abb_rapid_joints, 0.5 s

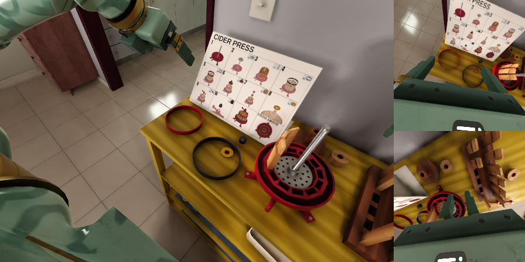R joints 101 26 -84 66 -131 119 20, 606 -183 1019, 1 1 -100, -33 -95 -1, 26. L joints 101 80 -65 134 -135 103 21, 456 329 1131, 63 -1 -77, -1 -100 0, 110. Torso joints 298. Base. Camera 147 43 1331, 55 37 -75, 55 -83 0
T_ROB_R: MoveAbsJ [101.2,25.6,-84.1,66.4,-130.9,118.9,19.6], vmax, fine, tool0;
T_ROB_R: g_MoveTo 26.3;
T_ROB_L: MoveAbsJ [100.8,79.7,-65.4,134.3,-135.1,103.0,21.3], vmax, fine, tool0;
T_ROB_L: g_MoveTo 110.0;
Set_torso [298.2];
Set_base [0.0,0.0,0.0];

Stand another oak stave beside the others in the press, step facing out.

T_ROB_R: MoveAbsJ [98.3,30.3,-86.8,57.4,-128.0,111.8,0.3], vmax, fine, tool0;
